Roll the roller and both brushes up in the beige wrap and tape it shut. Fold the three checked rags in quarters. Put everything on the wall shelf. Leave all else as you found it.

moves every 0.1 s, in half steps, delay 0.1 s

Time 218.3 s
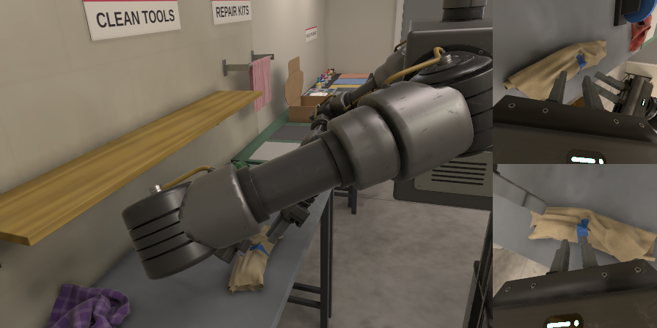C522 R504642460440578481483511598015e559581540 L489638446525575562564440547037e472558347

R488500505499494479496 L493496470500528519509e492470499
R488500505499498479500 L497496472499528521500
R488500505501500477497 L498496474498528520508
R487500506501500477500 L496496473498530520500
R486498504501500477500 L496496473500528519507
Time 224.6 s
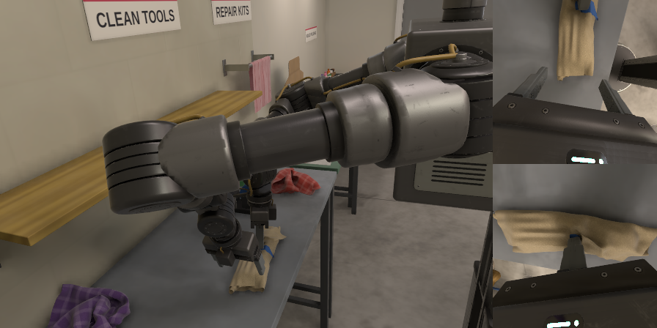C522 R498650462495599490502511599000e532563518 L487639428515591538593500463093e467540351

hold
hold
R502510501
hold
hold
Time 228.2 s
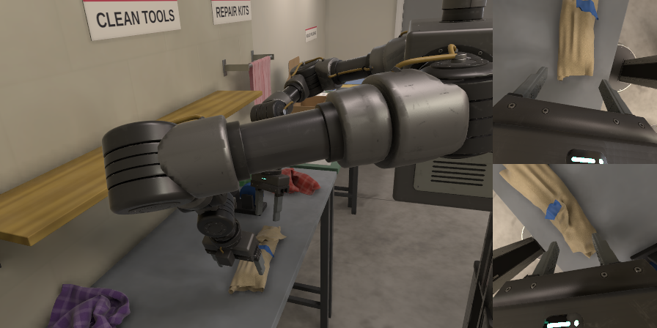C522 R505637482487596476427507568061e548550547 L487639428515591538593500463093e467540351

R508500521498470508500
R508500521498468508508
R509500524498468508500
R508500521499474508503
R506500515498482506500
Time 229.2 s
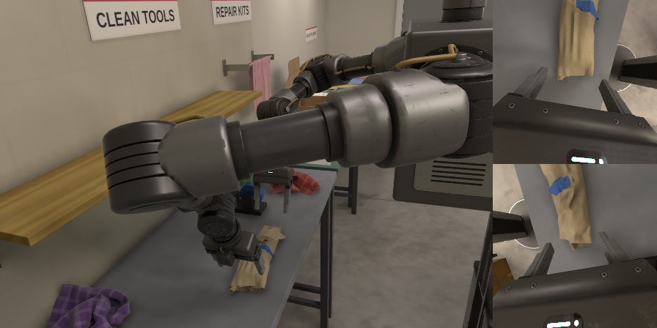C522 R508637489488594469407500537080e555549553 L487639428515591538593500463093e467540351

R502508501499500502500 L503506503500496500500
R501516503497498501506 L504512506500492500504
R501528503496496501500 L508522509500486500500
R501536504495494503508e508518501 L511530512500480500505
R501542504497494503500 L511536510500480500500
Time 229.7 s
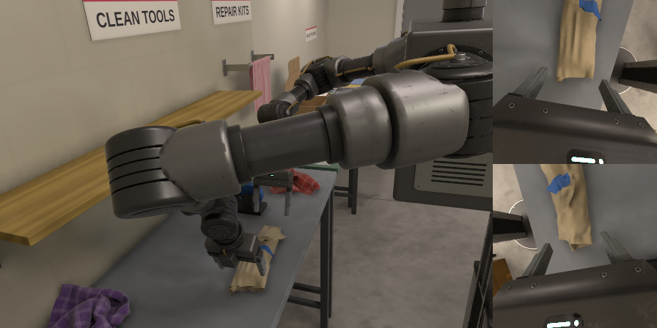C522 R508642490488593466406501535088e557552553 L488643429512591539595500470098e468544352

R501544503497496501500 L508538507500486500500
R502542501 L503540503499492502500
R500540500 L500540500
R500532500 L500532500
R500520500 L500520500
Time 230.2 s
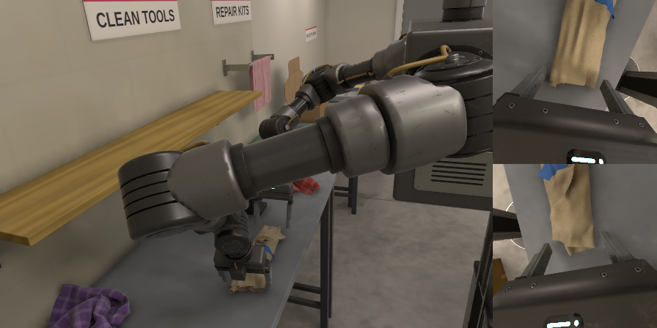C522 R508653490488593464406500533088e557559551 L489653430508592539598500479098e470553354

R500510500 L502510501
hold
hold
hold
R499500496 L499502502
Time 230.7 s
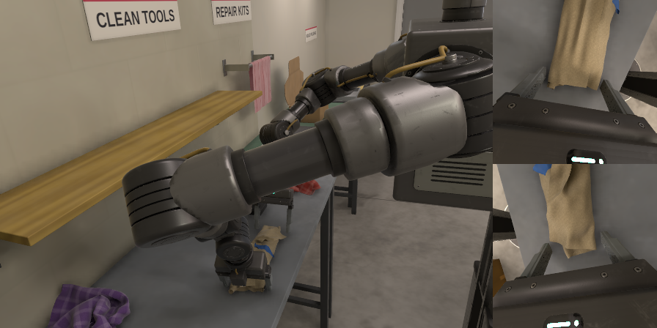C522 R508655490488593465406500533088e557560550 L489655430508592539598500479098e470554354

R498502493499500502497 L501502504
R498504493 L503502505
R498502493500500500500 L501502503
L501502503
hold
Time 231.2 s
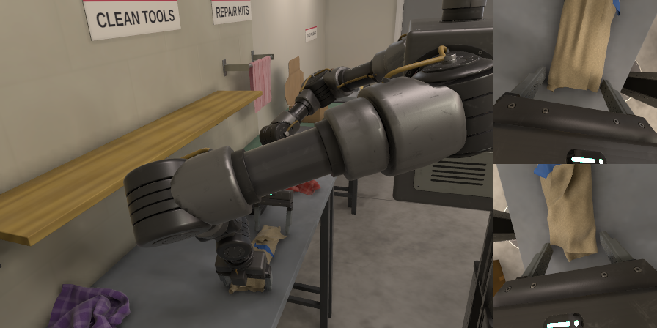C522 R508656488487593464406500533085e556561550 L489656431508592539598500479098e470555356

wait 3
R500500500
hold
hold
R500502500
hold
R500502500 L500502500
R500502500
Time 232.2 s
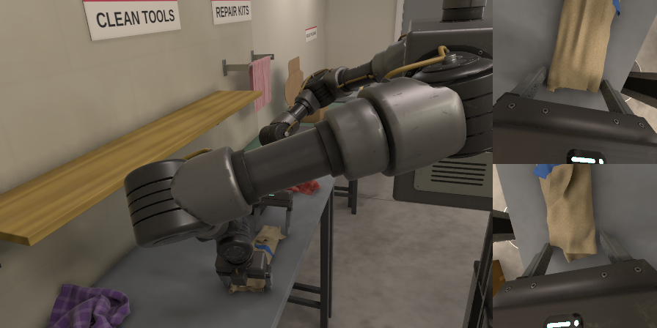C522 R508656489487593464406500533085e556561549 L489656432508592539598500479098e470555356

R500502500500500500492 L500500500500500500488
hold
hold
hold
R500500500500500500491 L501500498500500500490
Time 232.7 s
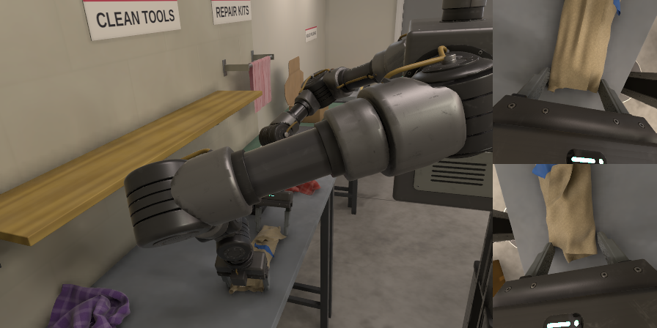C522 R507656489487593464406500533077e556561549 L489656432508592539598500479086e470555356

hold
L500502500
R502502501 L500502500
hold
R500502500
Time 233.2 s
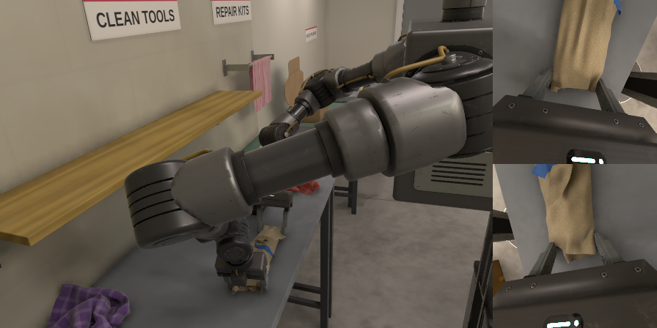C522 R508657489487593464406500533068e556561549 L489656431508592539598500479076e470555356

hold
L500502500
hold
hold
hold
hold
L500502500
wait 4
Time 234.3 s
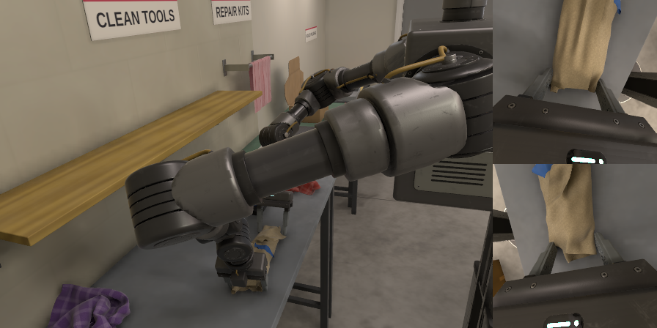C522 R508657489488593465406500533068e556561549 L489656431508592539598500479076e470555356

hold
hold
hold
hold
L500500500
hold
hold
L500502500
hold
hold
hold
hold
hold
L500500500
hold
hold
L500502500
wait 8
L500500500
hold
hold
L497502501
hold
L499502502502500501497
L500502500502500501496
L498502499500500500510
R501504498500500500490 L497500501500500500492
R501502498
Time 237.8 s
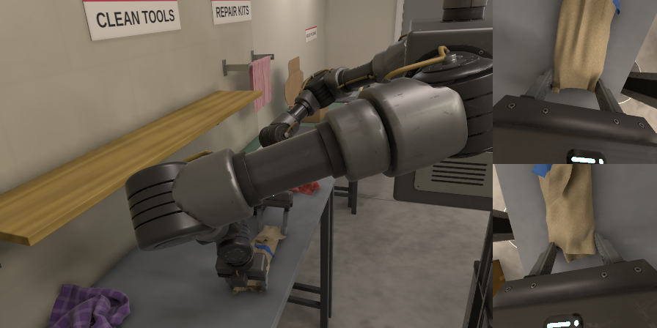C522 R508657489488593465406500533068e556561549 L489656431509591540598500479082e470555355

L499502502500500500480
hold
hold
hold
R500502500500500500490 L500502500500500500490
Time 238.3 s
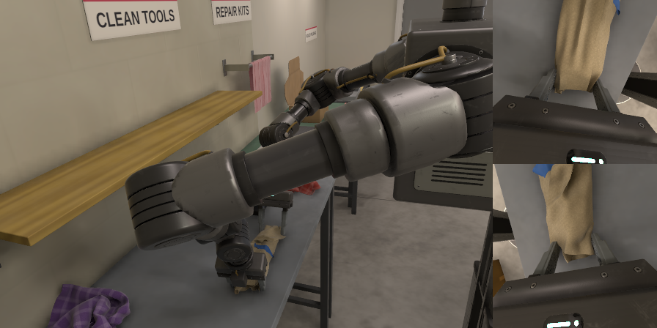C522 R508657489488593465406500533058e556561549 L489656432509591540598500479064e470555355

R500502500500500500490
hold
L501500498
L501502498
hold
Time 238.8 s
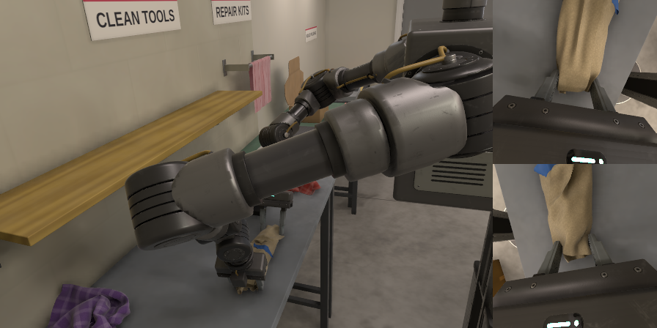C522 R508657489488593465405500533048e556561549 L489656431509591540598500479054e470555355

R500502500500500500492 L500502500500500500490
hold
hold
hold
L500500500
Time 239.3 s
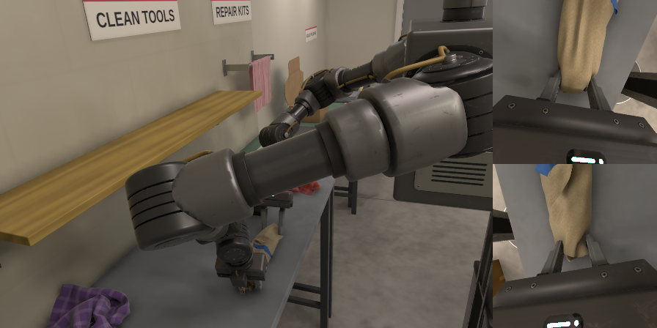C522 R508657489488593464405500533040e556561549 L489656431509591540598500479044e470555355

hold
R500502500500500500490 L499500502500500500490
R500500500500500500490 L500502500
hold
R500502500
hold
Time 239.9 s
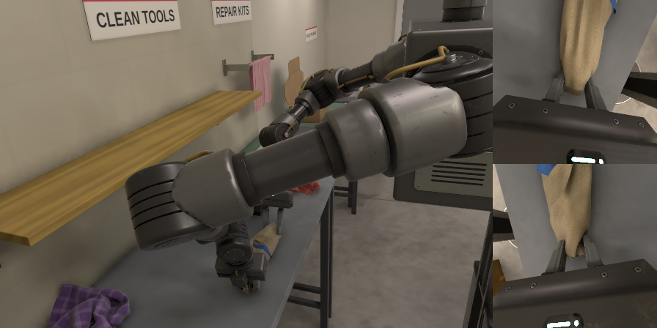C522 R508657489488593464405500533030e556561549 L489656431509591540598500479035e470555355

hold
R500502500500500500492 L500500500500500500490
hold
L499502502500500500497
hold
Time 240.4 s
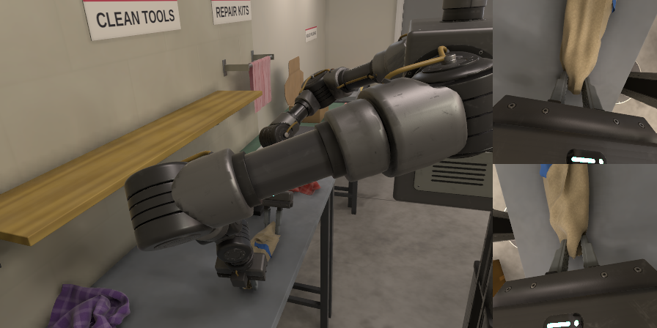C522 R508657489488593464405500533022e556561549 L489656431508591540598500479022e470555355

hold
R498502499
R498502499500500500490 L499500502500500500490
R498502499500500500490 L499502502500500500490
R500500500500500500490
hold
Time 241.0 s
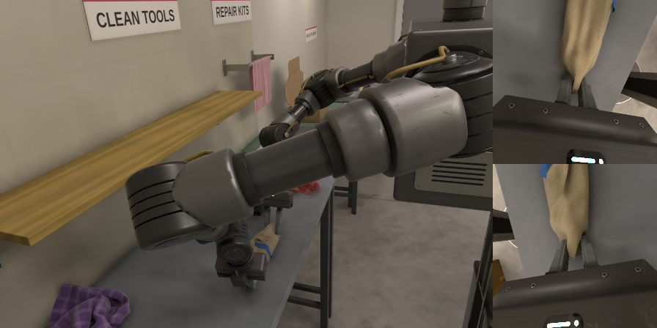C522 R508657489488593465405500533015e556561549 L489656431509591540598500479012e470555355

R500502500 L500500500
hold
R498502499500500500494 L500502500500500500494
R498502499500500500494 L500502500500500500494
R500502500
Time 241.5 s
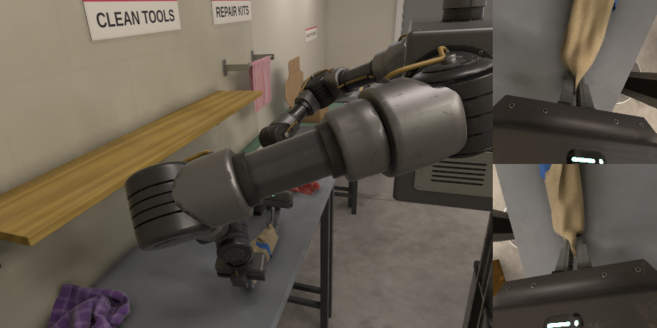C522 R508657488488593464405500533008e556561549 L489656431509591540598500479005e470555355

hold
hold
L498500499500500500490
hold
L500502500
hold
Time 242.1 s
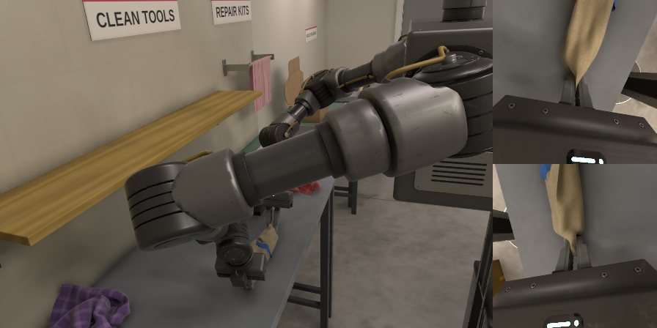C522 R508657488488593464405500533008e556561549 L489656431509591540598500479004e470555355

hold
hold
R500500500
hold
R500502500
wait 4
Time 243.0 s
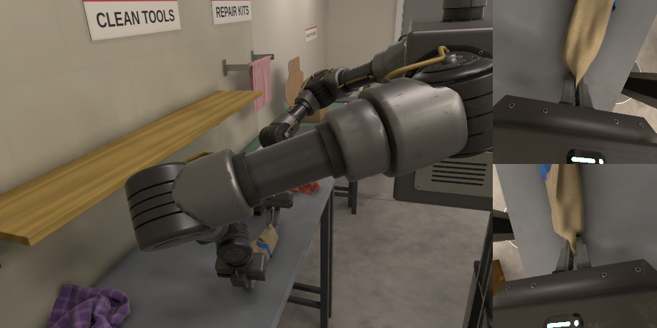C522 R508656488488593464406500533008e556561549 L489656431509591540598500479004e470555355

hold
hold
hold
hold
hold
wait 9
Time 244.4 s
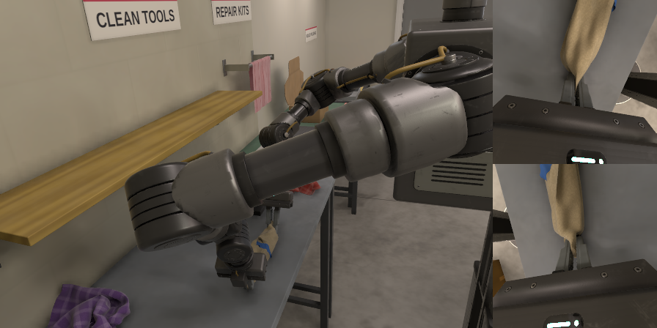C522 R508656488488593464406500533008e556561549 L489656431509591540598500479004e470555355

hold
hold
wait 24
R500496500 L500494500
R500488500 L500486500
R499476502 L499476502
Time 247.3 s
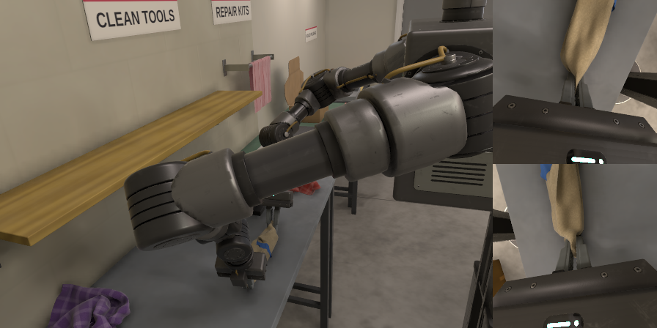C522 R508655488488593464405500533008e556561550 L489655431508591540598500479004e470555355

R500466500 L499466502
R500462500 L500460500
R498460499497500501500 L500460500
R498460499 L497462501503502499500
R497462501497502501500 L497462501
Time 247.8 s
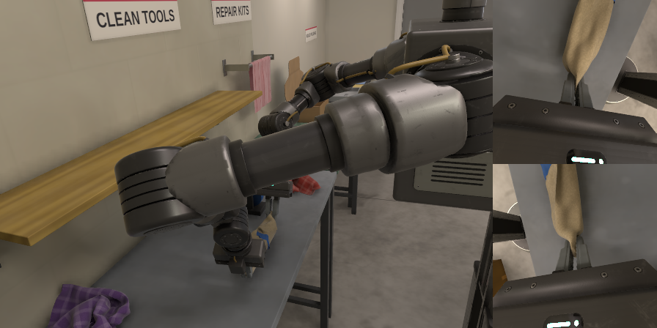C522 R507646489487592464406500533008e557555552 L489645431509591540598500478004e469548353

R497462501 L497460503
R500462500 L497462501502500501500
R497460501497500501500 L497462501
R497464501 L497464501503502499500
R499472502 L499472502
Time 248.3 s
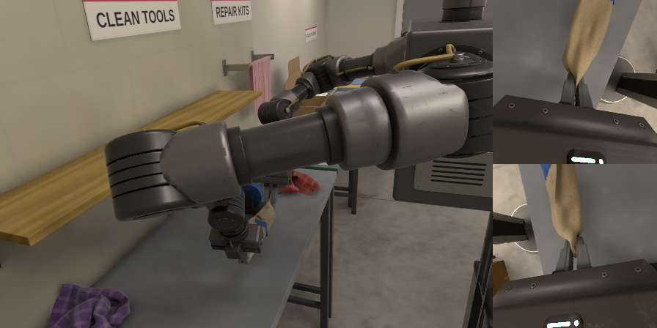C522 R507635489486591462406499534008e558549555 L488635432509590542598500478004e468541351

R500482500 L500482500
R501490498498500499500 L500490500
hold
hold
L500500500
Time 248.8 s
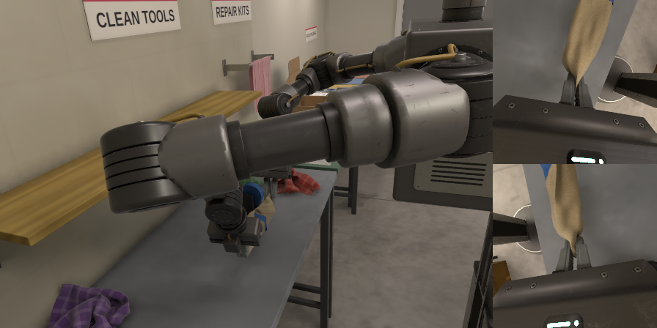C522 R507633489486591462406500534008e558548555 L488633432510590542597500477004e467539350

hold
hold
hold
hold
hold
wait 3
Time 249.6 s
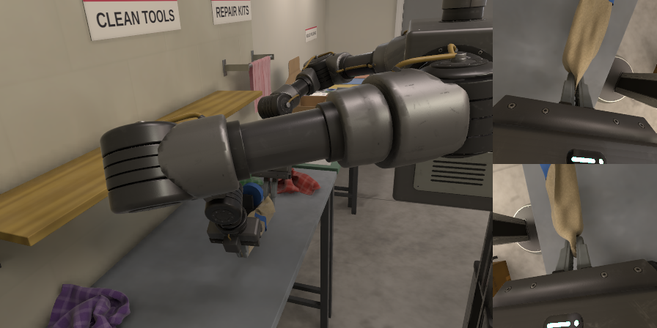C522 R507633489486591462406500534008e558548555 L488633432510590542597500477004e468539350

hold
hold
hold
hold
hold
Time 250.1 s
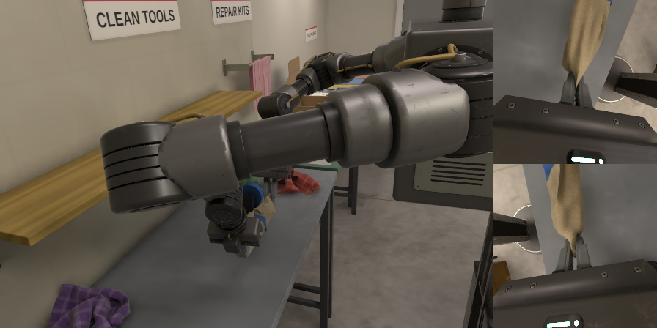C522 R507633489486591462406500534008e558548555 L488633432510590542597500477004e468539350

hold
hold
hold
hold
hold
